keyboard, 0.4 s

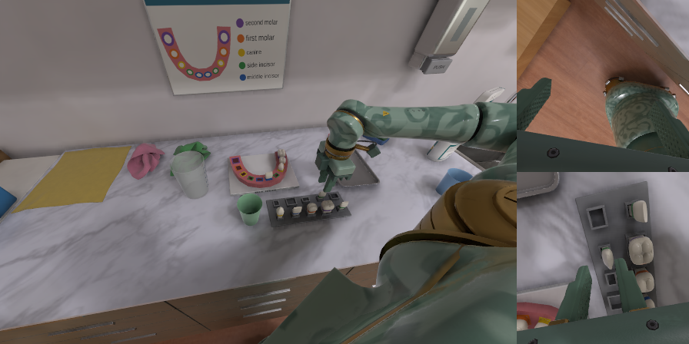R 199 425 375, 0 100 1, 16 1 -99, 27. L -457 451 -42, 0 100 0, 79 0 62, 110. Base. Head -38 45. Camera 507, 0 71 71, 100 0 0

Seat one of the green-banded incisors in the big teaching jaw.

R> d1 f34 s1 e1
